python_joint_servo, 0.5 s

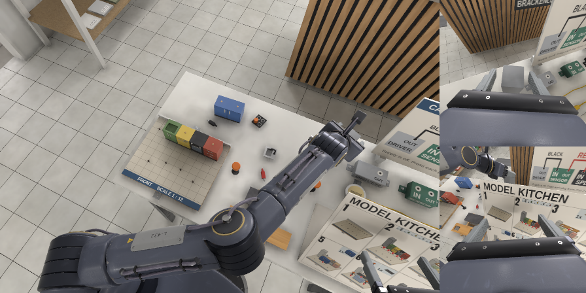R joints 39 -8 -18 124 56 51 61, 354 -395 1071, 77 28 -57, 34 -94 0, 110. L joints -59 91 -64 45 58 26 172, 677 -262 973, 71 -34 -62, -43 -90 0, 71. Torso joints 534. Base. Camera 177 -71 1687, 38 18 -91, 43 -90 0
right.servo_j([0.686, -0.147, -0.306, 2.171, 0.986, 0.895, 1.063])
right.gripper.move(0.110)
left.servo_j([-1.028, 1.586, -1.114, 0.791, 1.017, 0.458, 3.004])
left.gripper.move(0.071)
torso.move(0.534)
base.move(0.000, 0.000, 0.000)

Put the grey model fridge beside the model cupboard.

right.servo_j([0.686, -0.148, -0.306, 2.173, 0.986, 0.895, 1.062])
left.servo_j([-0.996, 1.700, -1.269, 0.703, 1.197, 0.493, 3.000])
